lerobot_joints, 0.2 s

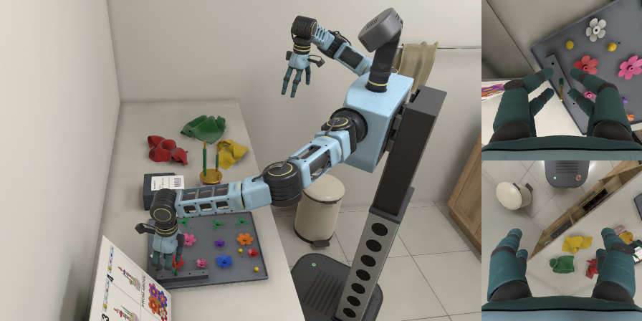R joints 99 24 -63 110 109 -115 2, 344 -51 1189, 0 0 -100, 0 100 0, 112, tips 19 -66 131, 19 66 131, -19 66 131, -19 -66 131. L joints 72 86 -89 57 -82 75 -104, 358 680 913, 0 0 -100, 28 -96 1, 23, tips 19 20 131, 19 -20 131, -19 -20 131, -19 19 131. Torso joints 733. Base. Camera -180 1256 1855, 40 -70 -59, -85 -53 6
{"right_j1.pos": 98.6, "right_j2.pos": 24.1, "right_j3.pos": -63.1, "right_j4.pos": 110.0, "right_j5.pos": 109.3, "right_j6.pos": -115.1, "right_j7.pos": 2.2, "right_grip.pos": 100, "right_thumb_x.pos": 18.6, "right_thumb_y.pos": -65.8, "right_thumb_z.pos": 131.2, "right_index_x.pos": 18.6, "right_index_y.pos": 65.7, "right_index_z.pos": 131.2, "right_middle_x.pos": -18.6, "right_middle_y.pos": 65.7, "right_middle_z.pos": 131.2, "right_ring_x.pos": -18.6, "right_ring_y.pos": -65.7, "right_ring_z.pos": 131.2, "left_j1.pos": 72.1, "left_j2.pos": 86.3, "left_j3.pos": -88.8, "left_j4.pos": 57.4, "left_j5.pos": -81.6, "left_j6.pos": 75.4, "left_j7.pos": -103.8, "left_grip.pos": 21, "left_thumb_x.pos": 18.6, "left_thumb_y.pos": 19.7, "left_thumb_z.pos": 131.3, "left_index_x.pos": 18.6, "left_index_y.pos": -19.7, "left_index_z.pos": 131.4, "left_middle_x.pos": -18.6, "left_middle_y.pos": -20.2, "left_middle_z.pos": 131.4, "left_ring_x.pos": -18.6, "left_ring_y.pos": 19.3, "left_ring_z.pos": 130.9, "t1.pos": 732.9, "forward.pos": 0.0, "left.pos": 0.0, "turn_left.pos": 0.0}

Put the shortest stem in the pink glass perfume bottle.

{"right_j1.pos": 98.6, "right_j2.pos": 24.1, "right_j3.pos": -63.1, "right_j4.pos": 110.1, "right_j5.pos": 109.3, "right_j6.pos": -115.1, "right_j7.pos": 2.2, "right_grip.pos": 100, "right_thumb_x.pos": 18.6, "right_thumb_y.pos": -65.8, "right_thumb_z.pos": 131.2, "right_index_x.pos": 18.6, "right_index_y.pos": 65.7, "right_index_z.pos": 131.2, "right_middle_x.pos": -18.6, "right_middle_y.pos": 65.7, "right_middle_z.pos": 131.2, "right_ring_x.pos": -18.6, "right_ring_y.pos": -65.7, "right_ring_z.pos": 131.2, "left_j1.pos": 69.0, "left_j2.pos": 84.7, "left_j3.pos": -90.3, "left_j4.pos": 55.7, "left_j5.pos": -79.1, "left_j6.pos": 71.3, "left_j7.pos": -104.6, "left_grip.pos": 21, "left_thumb_x.pos": 18.6, "left_thumb_y.pos": 19.1, "left_thumb_z.pos": 130.7, "left_index_x.pos": 18.6, "left_index_y.pos": -18.9, "left_index_z.pos": 130.6, "left_middle_x.pos": -18.6, "left_middle_y.pos": -21.0, "left_middle_z.pos": 130.8, "left_ring_x.pos": -18.6, "left_ring_y.pos": 19.4, "left_ring_z.pos": 130.9, "t1.pos": 732.9, "forward.pos": 0.0, "left.pos": 0.0, "turn_left.pos": 0.0}
